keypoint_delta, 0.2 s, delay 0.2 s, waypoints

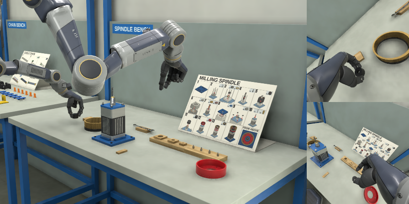R 41 231 1285, -30 94 17, 49 0 87, 9, tips 15 30 124, 15 65 126, 6 43 74, -10 40 66, -21 39 60. L -398 481 1811, -1 100 0, -70 -1 -71, 24, tips 15 -26 124, 23 -65 125, 6 -66 125, -10 -43 56, -22 -42 51. Base. Camera 1382, 0 22 98, 100 -1 0

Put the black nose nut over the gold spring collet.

R500500499502499505497499497t500500500i500500500m500501500r500500500l500501500 L498500500513500511494499491t501487497i499506498m500507498r500500500l501501501 B500500500
